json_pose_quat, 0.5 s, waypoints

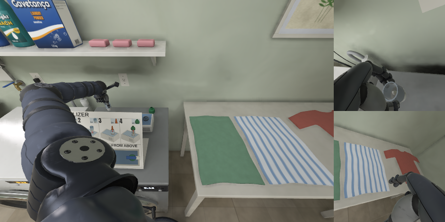R 520 -264 385, 0 0 -100, 100 0 0, 96, tips 15 -12 123, 24 105 124, 6 106 125, -10 40 66, -21 39 60. L 330 836 97, 0 0 -100, -14 -99 0, 33, tips 15 -20 125, 24 -69 126, 7 -68 125, -10 -40 59, -21 -40 54. Base. Head 42 42. Camera 112 56 645, 55 50 -67, 67 -74 0
{"right": {"position": [0.520, -0.264, 0.385], "rotation": [0.000, -0.707, -0.707, 0.000], "gripper": 0.096, "thumb": [0.015, -0.012, 0.123], "index": [0.024, 0.105, 0.124], "middle": [0.006, 0.106, 0.125], "ring": [-0.010, 0.040, 0.066], "little": [-0.021, 0.039, 0.060]}, "left": {"position": [0.330, 0.836, 0.097], "rotation": [0.001, -0.997, 0.072, -0.002], "gripper": 0.033, "thumb": [0.015, -0.020, 0.125], "index": [0.024, -0.069, 0.126], "middle": [0.007, -0.068, 0.125], "ring": [-0.010, -0.040, 0.059], "little": [-0.021, -0.040, 0.054]}, "base": [0.000, 0.000, 0.000], "head": [0.731, 0.732]}

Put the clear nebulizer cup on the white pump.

{"right": {"index": [0.023, 0.106, 0.124], "ring": [-0.011, 0.040, 0.066], "little": [-0.021, 0.038, 0.060]}, "left": {"position": [0.391, 0.728, 0.139], "rotation": [0.000, -1.000, 0.018, 0.000], "gripper": 0.018, "thumb": [0.017, -0.032, 0.122], "index": [0.023, -0.062, 0.124], "middle": [0.006, -0.064, 0.124], "ring": [-0.011, -0.042, 0.057], "little": [-0.021, -0.041, 0.051]}, "base": [0.000, 0.000, -0.001]}
